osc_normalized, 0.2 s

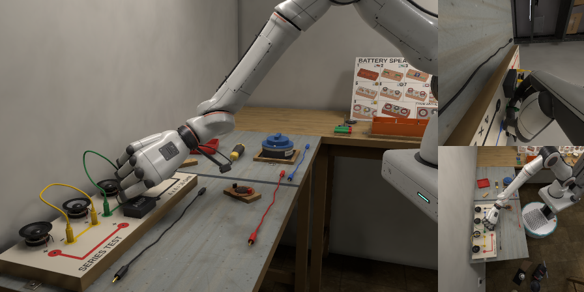R 836 -30 839, 73 -25 -64, 38 92 8, 0, tips 24 53 155, 26 79 158, 9 64 89, -14 61 80, -31 59 73. Base. Camera 641 865 1232, -4 -96 -29, -100 4 -2

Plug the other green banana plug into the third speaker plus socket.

[0.003, -0.001, 0.009, 0.000, 0.000, 0.000, 1.00, -0.012, -0.044, 0.033, -0.010, 0.039, 0.037, 0.000, 0.000, 0.000, 0.000, 0.000, 0.000, 0.000, 0.000, 0.000, 0.000, 0.000, 0.000]
